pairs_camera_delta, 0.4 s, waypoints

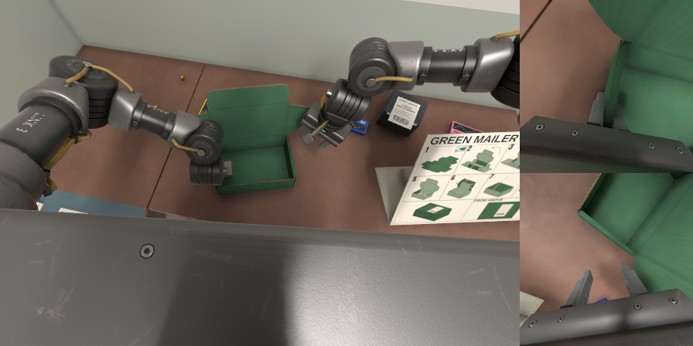R 150 -95 707, -15 26 95, -82 -58 3, 52. L -134 -13 794, -5 -3 100, 99 -10 4, 9. Base. Camera 743, 0 -41 -91

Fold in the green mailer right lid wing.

R: position x=+32 y=-33 z=-6 rotation rx=-16.6 ry=-1.1 rz=+29.9 grip=+7 | L: position x=-3 y=+4 z=+10 rotation rx=+2.4 ry=-0.5 rz=+0.3 grip=-1 | base forward=+0 left=+0 turn_left=+0.0
